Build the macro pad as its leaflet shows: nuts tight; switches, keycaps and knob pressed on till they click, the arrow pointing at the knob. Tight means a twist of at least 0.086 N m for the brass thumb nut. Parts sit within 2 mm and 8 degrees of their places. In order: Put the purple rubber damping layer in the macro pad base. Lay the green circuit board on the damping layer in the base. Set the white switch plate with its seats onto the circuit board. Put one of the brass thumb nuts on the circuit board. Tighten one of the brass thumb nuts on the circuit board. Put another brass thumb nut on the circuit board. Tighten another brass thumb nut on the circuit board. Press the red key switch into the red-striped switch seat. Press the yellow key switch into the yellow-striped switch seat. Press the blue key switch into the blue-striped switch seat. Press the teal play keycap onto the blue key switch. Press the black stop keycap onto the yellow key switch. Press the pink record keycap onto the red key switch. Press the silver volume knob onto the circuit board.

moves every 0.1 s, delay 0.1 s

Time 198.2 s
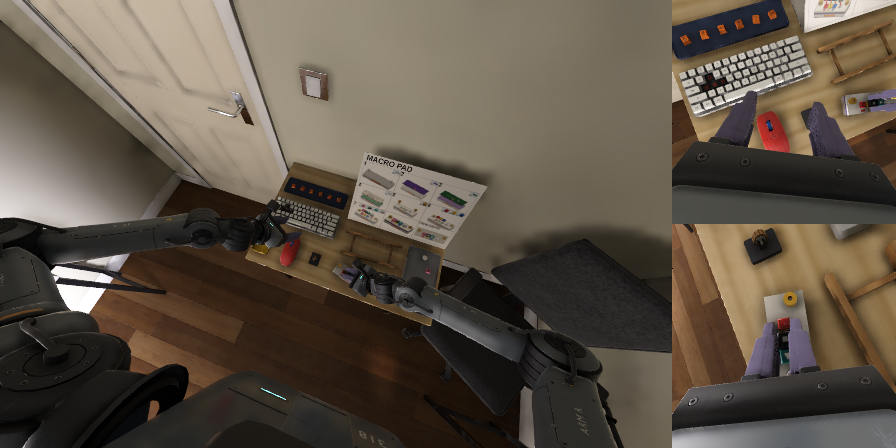C569 R510717283450580534557500582019e600622225 L464680316546581537563500423060e363593274

R501500500
hold
R504494500500501500500
R509482501500504500500
R523478502500509500505
R542486502500515500500
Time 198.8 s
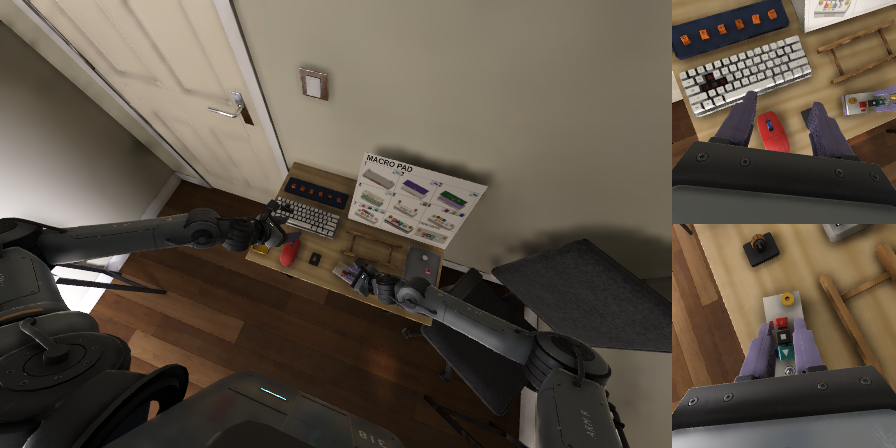C569 R512713283451579536559500581025e603620224 L464680316546581537563500423060e363593274

R555494502500520501500
R558498502501524501500e523490469
R557500503501527500500
R557500504501529500500
R558500503501529500500
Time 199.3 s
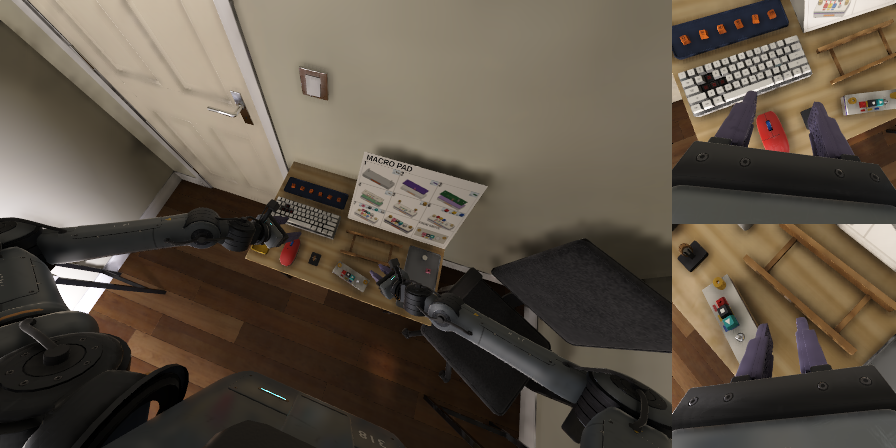C569 R540709284468579553586500551030e615613209 L464680316546581537563500423060e363593274

R558500503501529500500
R558501503500529500500
R558501504500528500500
R556503504501525500500
R554508503501521500500
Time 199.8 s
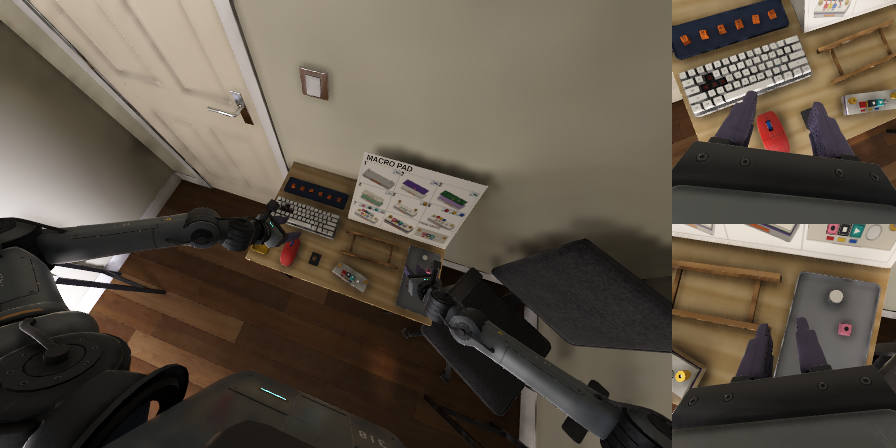C569 R573709286501579562600500498030e619611197 L464680316546581537563500423060e363593274

R542513502500515499500
R524517501500509499500
R509516500500505500500
R503509500
R501503500
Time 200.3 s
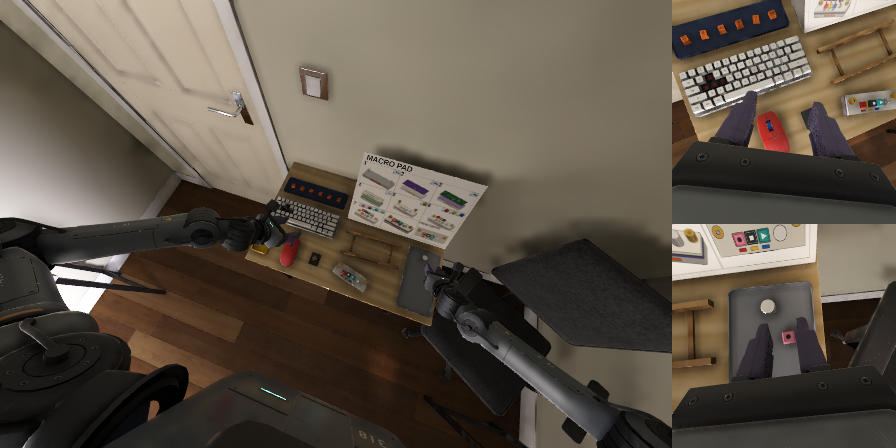C569 R592716286517578560596500473030e618613195 L464680316545581537563500423060e363593274

hold
hold
hold
hold
R500507503
R501514505
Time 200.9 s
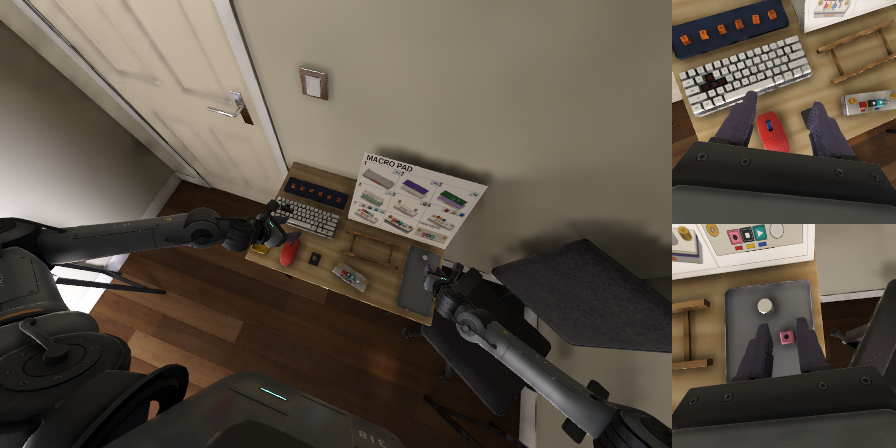C569 R592717286517578560596500473030e618614195 L464680316546581537563500423060e363593274

R500515504
R500512501
R500508500
R500505500
R500503500
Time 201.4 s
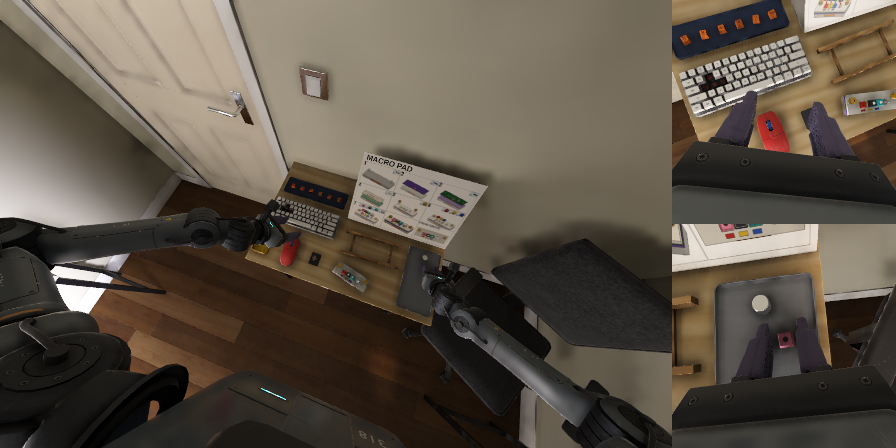C569 R592723288517578560596500473030e615617198 L464680316545581537563500423060e363593274

hold
hold
R500500500501500500470
Re500498503
hold
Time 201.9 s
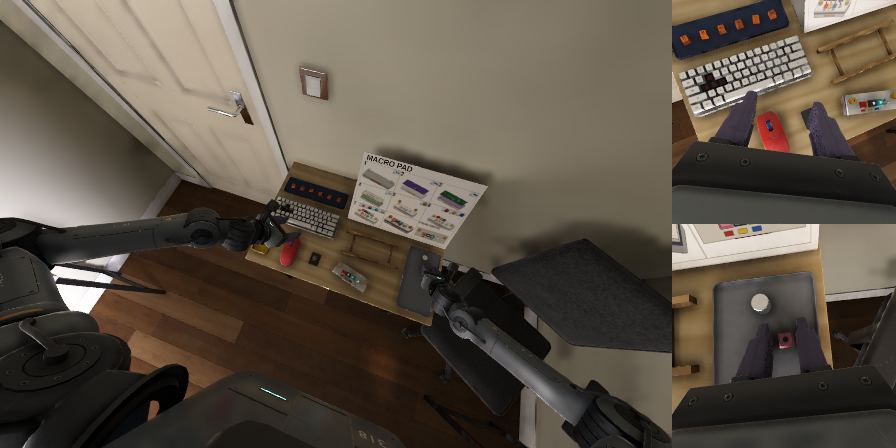C569 R592724288517578561596500473030e615618198 L464680316546581537563500423060e363593274

R501499501
hold
hold
hold
hold
R500485500500499500500
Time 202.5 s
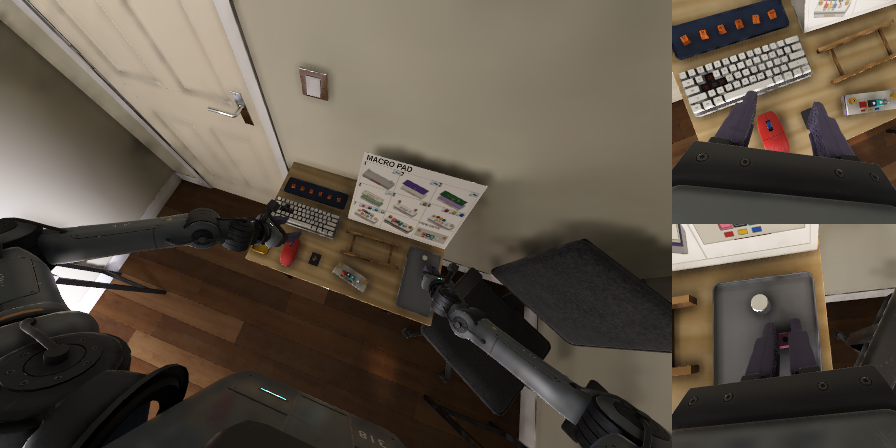C569 R592724288517578561596500473017e615618199 L464680316546581537563500423060e363593274

R497470500500497500500
R482467499499492500500
R464472499499486500500
R451482499500482500500
R446492498500479500500
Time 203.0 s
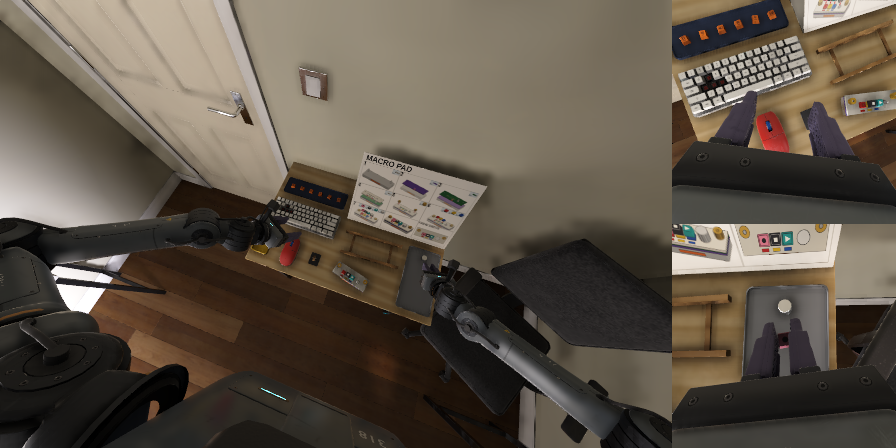C569 R584711287509578562599500485017e619611196 L464680316546581537563500423060e363593274

R444498498500476500500
R444500498500474500500
R444500498500473500500
R444500498500473501500
R444500498500474501500e490503526
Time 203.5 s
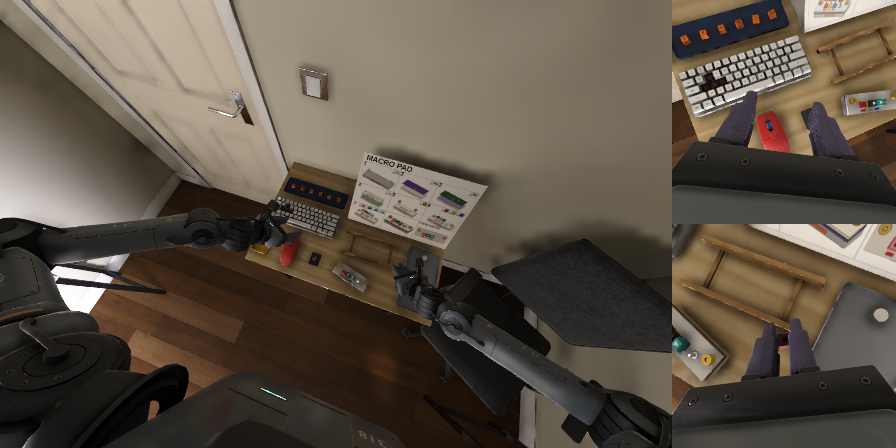C569 R553709287481578560595499531017e617613203 L464680316545581537563500423060e363593274

R445499499500474500500
R445500498500475500500
R445501497499477500500
R447501498499481500500
R451502499500485500500
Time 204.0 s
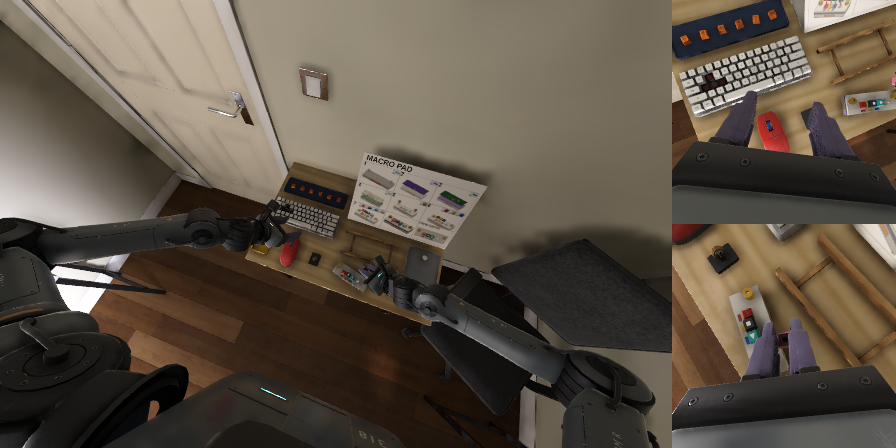C569 R522709286455578544570500572017e609616219 L464680316545581537563500423060e363593274

R466507499500490500500
R482512499500495500500
R494509499500498500500
R498503499
hold
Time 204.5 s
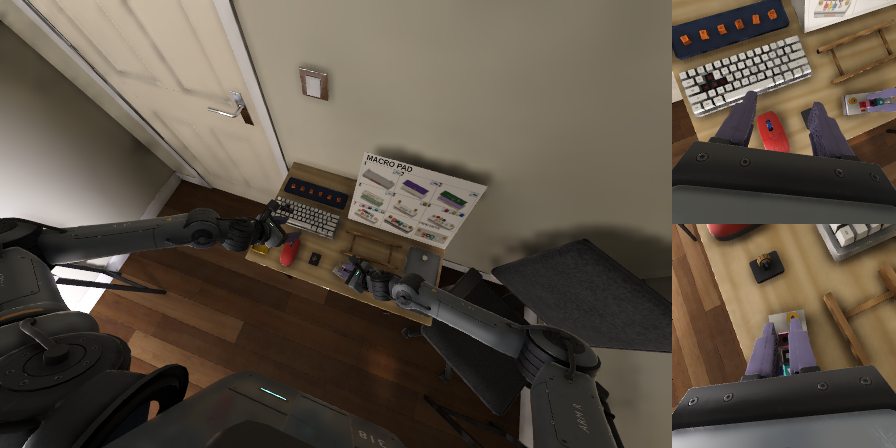C569 R506713286449578536557500582017e599621227 L464680316545581537563500423060e363593274

hold
R500503500
R500506501
R499505500
R500504500
R501504500
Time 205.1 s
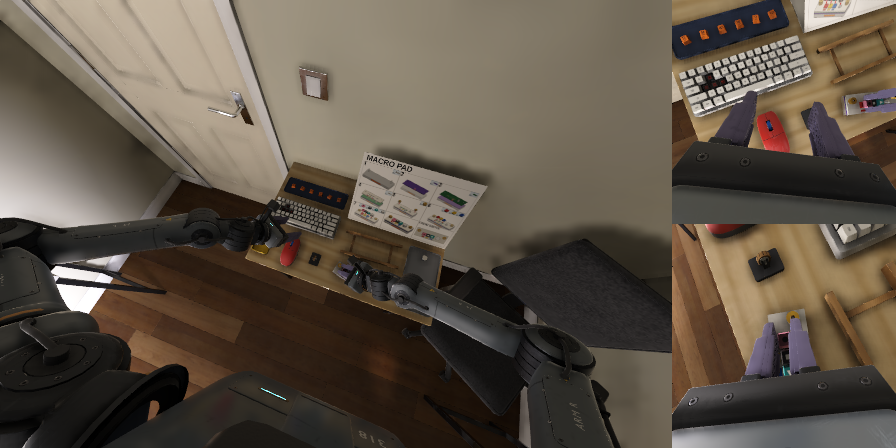C569 R506715286449578536557500582017e598622228 L464680316545581537563500423060e363593274

R500504500
R500504500
R500503500
R500502500
hold
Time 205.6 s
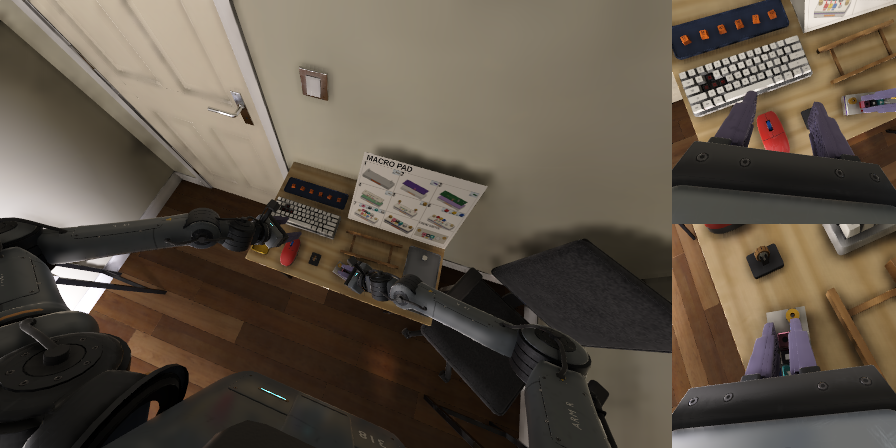C569 R506717286449578536557500582017e597622227 L464680316545581537563500423060e363593274

hold
R500503500
R500506500
R500507500
R500509500
hold
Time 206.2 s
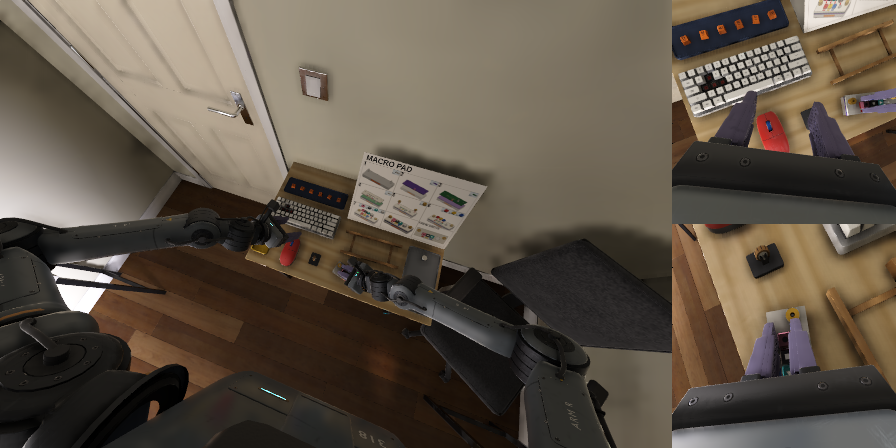C569 R506717286448577536557500582017e597623227 L464680316546581537563500423060e363593274

hold
R500504500
R500501500
R500500500
hold
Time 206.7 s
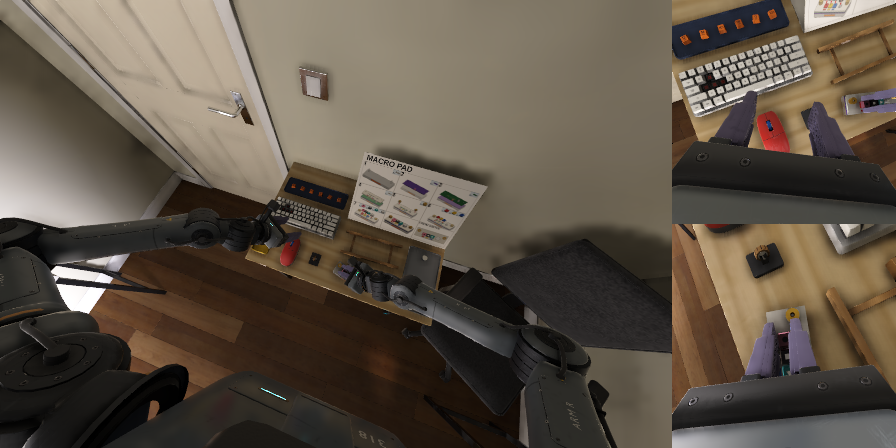C569 R506717286449578536557500582017e597623227 L464680316546581537563500423060e363593274

hold
R500500501500500500510
R500500501500500500508
hold
hold
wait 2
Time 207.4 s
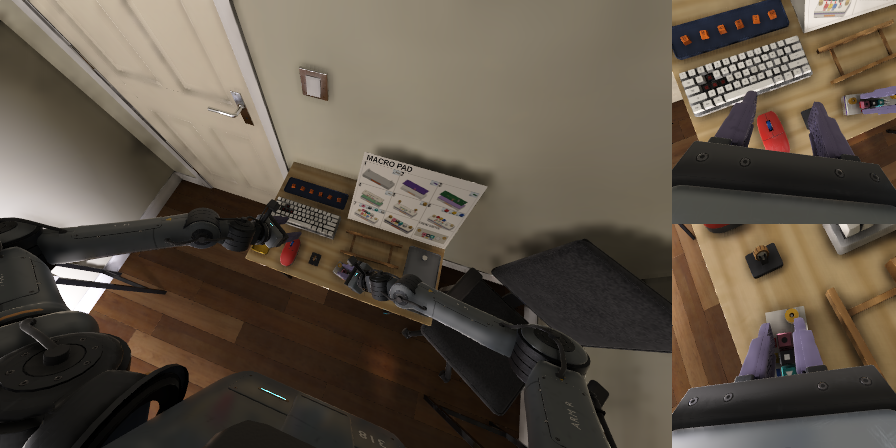C569 R506717286449578536557500582025e597623227 L464680316545581537563500423060e363593274

R503493500
R510481501500502500500
R525478505500506500507
R543486507500510500500
R554494509500513500500
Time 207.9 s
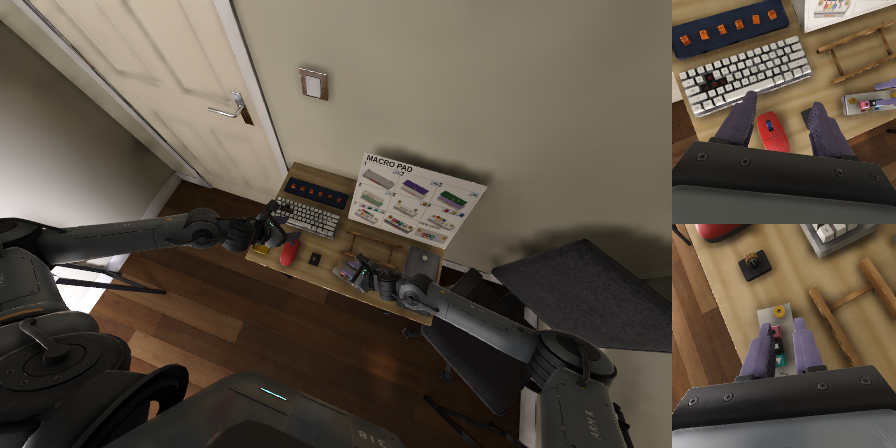C569 R514710287451578539562500578025e603619225 L464680316546581537563500423060e363593274

R558498510500515501500
R558499511500517501500
R558500510500519500500
R558500511500519500500e514490482
R558501510500519500500
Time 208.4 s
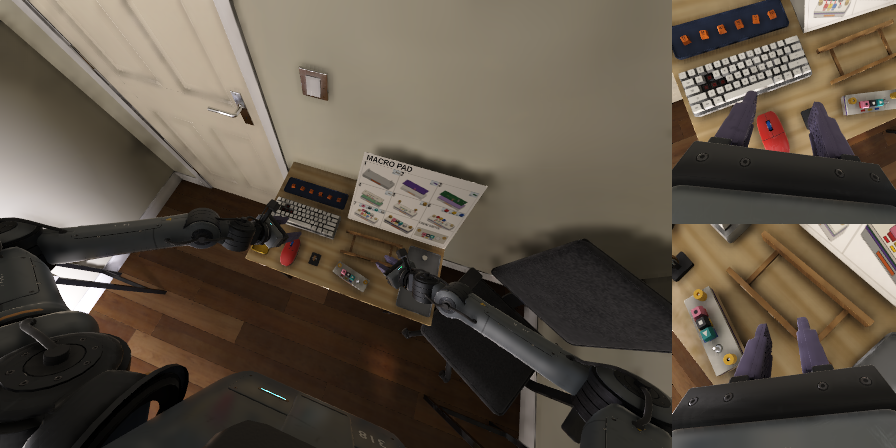C569 R547709292465578552584500555032e614613212 L464680316546581537563500423060e363593274

R558501511500519500500
R558501510500518500500
R557503509500516499500
R555507510500514499500
R543512508500510500500
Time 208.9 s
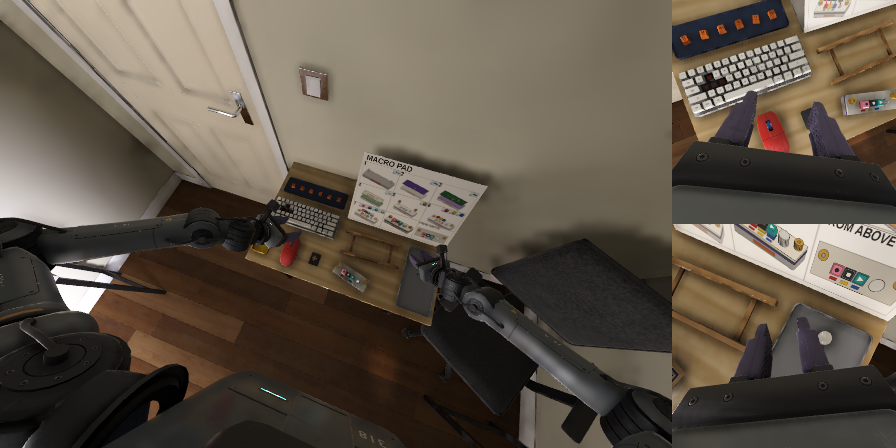C569 R579710298485578561597500524032e619609204 L464680316546581537563500423060e363593274

R525516505500506500500
R510516502500503500500
R503510500
hold
R501500500
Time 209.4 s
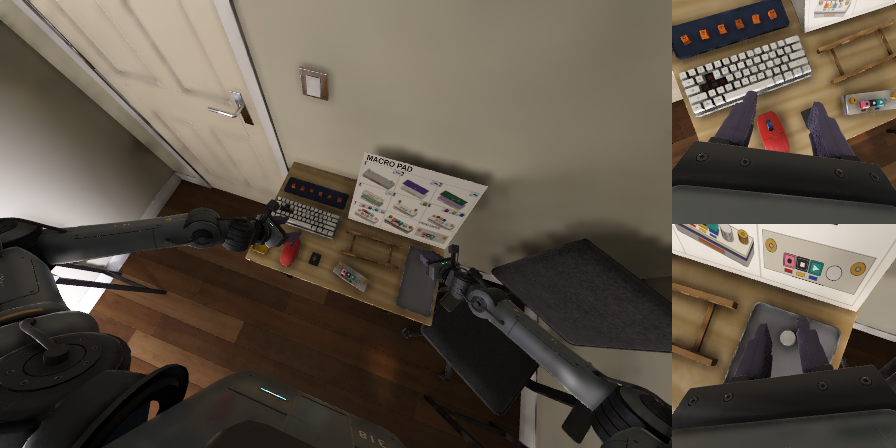C569 R589717299490578562599500516032e618611204 L464680316545581537563500423060e363593274

hold
hold
R499507503
R499514505
R498515504
R499513501
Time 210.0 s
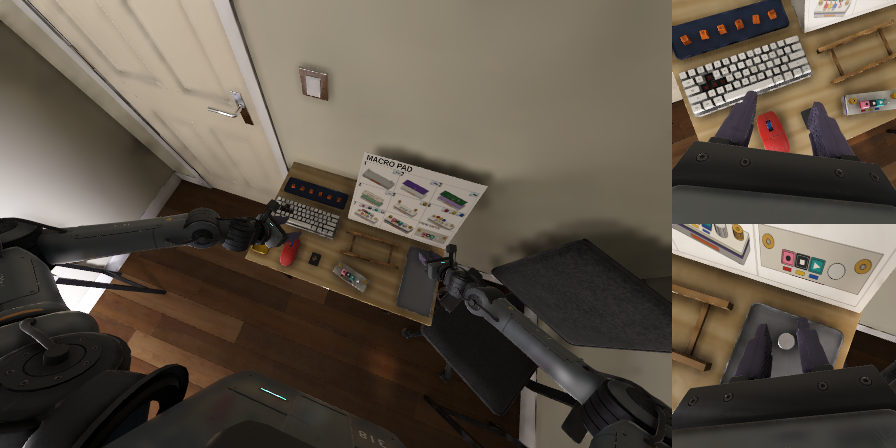C569 R589721301490578562599500516032e616613206 L464680316545581537563500423060e363593274

R501509499
R500505500
R500502500
hold
R501500500500501499468
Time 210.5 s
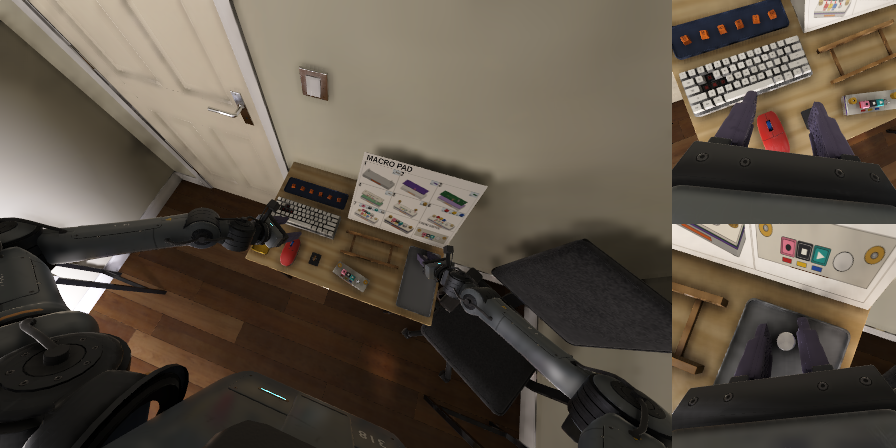C569 R589724301490578562599500516032e614616207 L464680316545581537563500423060e363593274

hold
R500500500500500500500
hold
hold
hold
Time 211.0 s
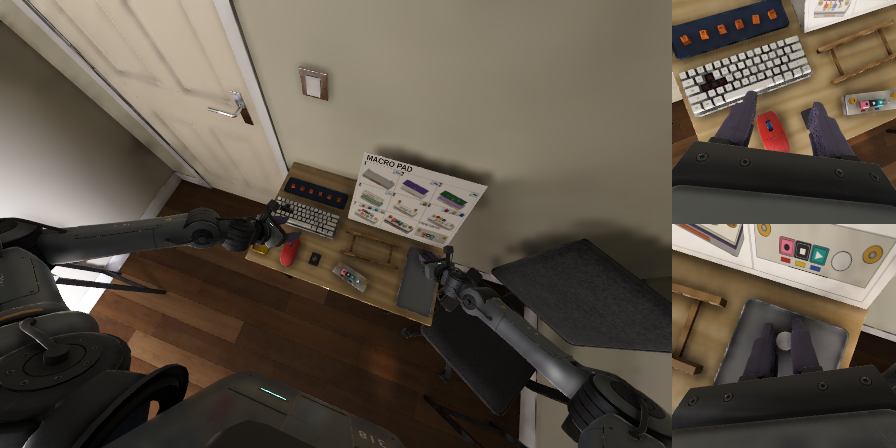C569 R589724301490578562599500516019e614616207 L464680316546581537563500423060e363593274

hold
hold
R500485500500499500500
R496471499500498500500
R483467495500494500500
R465473488500489501500e511483495
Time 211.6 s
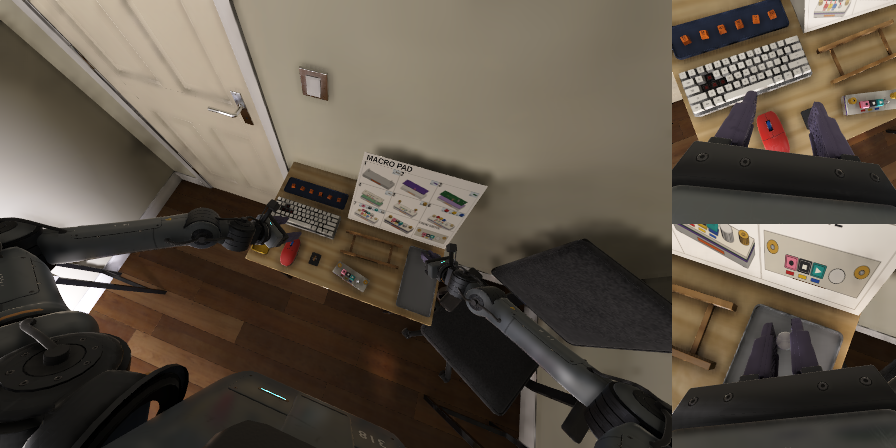C569 R588716300489578562598499518019e617612205 L464680316546581537563500423060e363593274

R454483484500485501500
R449492483500483500500
R447497482500481500500
R446499481500480500500
R447500482500480500500
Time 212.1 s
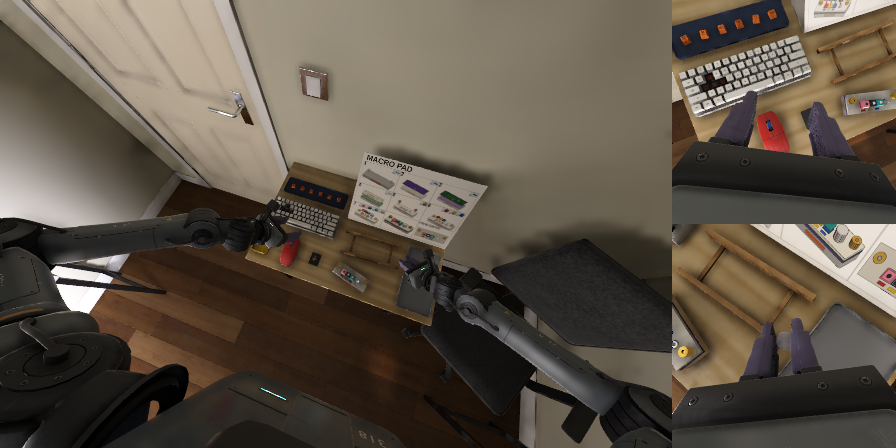C569 R561709291471578555588499548019e619608205 L464680316545581537563500423060e363593274

R447500482500480500500
R448500482499481501500
R448501481499482501500
R449501482500484500500
R453502484500488500500
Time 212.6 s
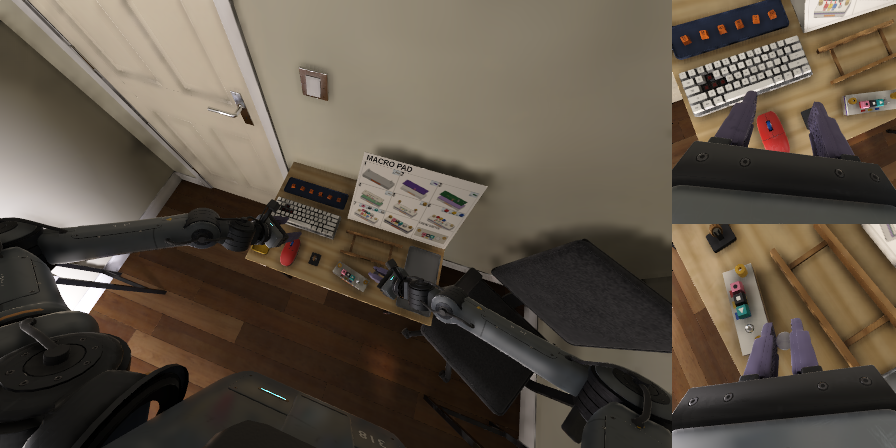C569 R531709282453578541565500576019e614612213 L464680316545581537563500423060e363593274

R468507488500492500500
R483510494500496500500
R493508498
R497504499500499500500
hold
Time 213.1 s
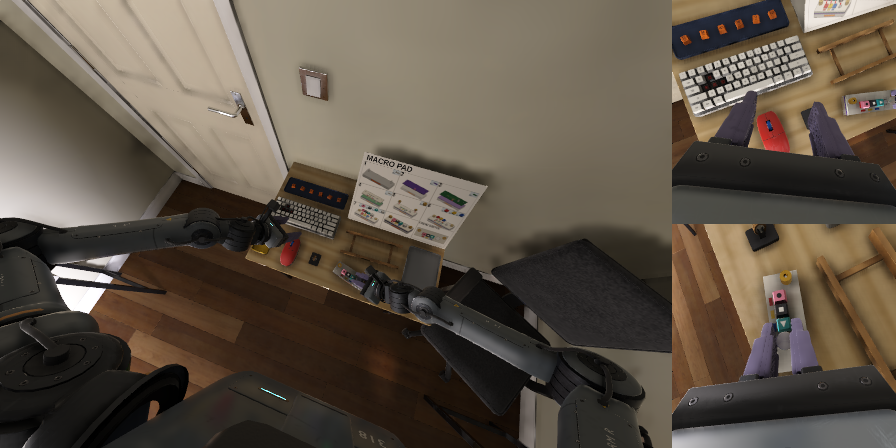C569 R519713278449578536557500582019e608617218 L464680316545581537563500423060e363593274

hold
R501503500
R501506500
R500506499
R500505500
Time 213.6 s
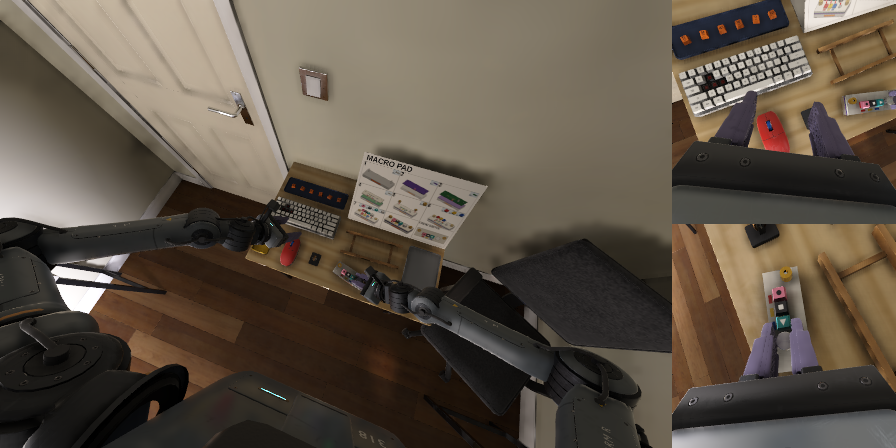C569 R519715277448578535556500583019e608618218 L464680316546581537563500423060e363593274

R500504500
R500503500
R500503500
R500503500
R500502500
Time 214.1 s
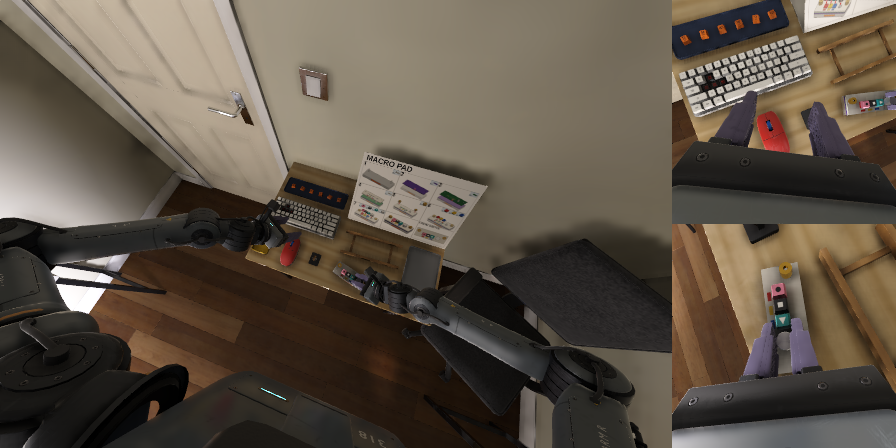C569 R519717277448578535556500583019e607619218 L464680316545581537563500423060e363593274

hold
hold
R500502500
R500505500
R500506500
R500507500
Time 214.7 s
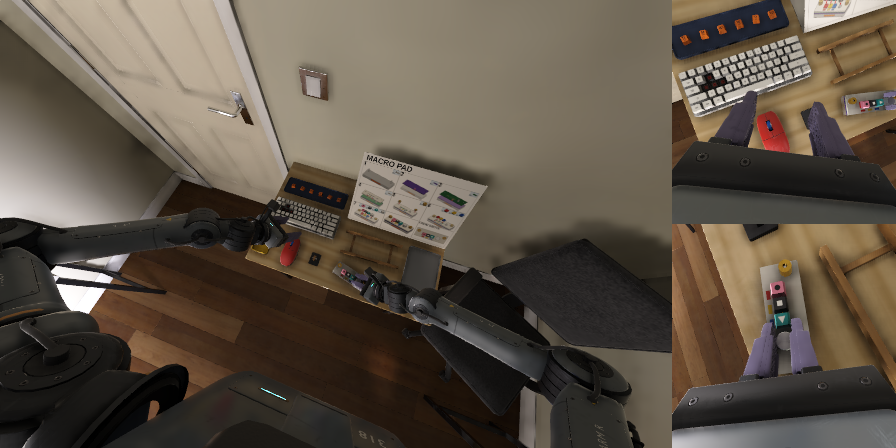C569 R519718277448578536556500583019e606620218 L464680316546581537563500423060e363593274

R500509500
R500510500
hold
hold
R500506500
R500502500
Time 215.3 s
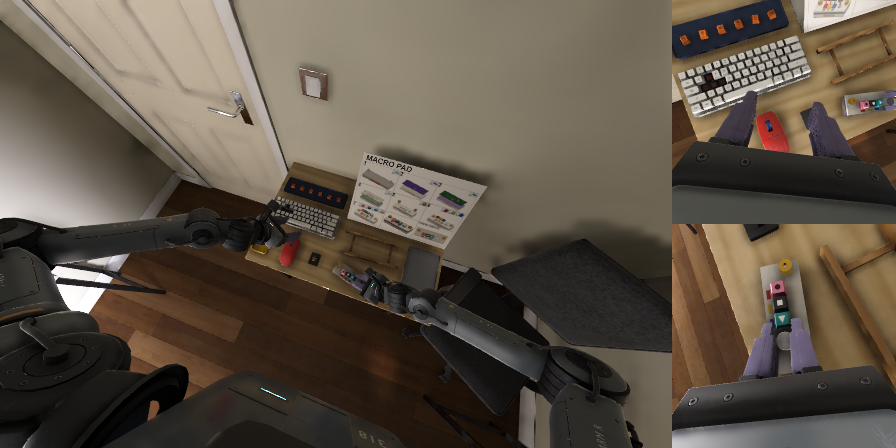C569 R519718277448577536556500583019e606620218 L464680316546581537563500423060e363593274

R500501500
hold
hold
R500501500500500500510
R500501500500500500508
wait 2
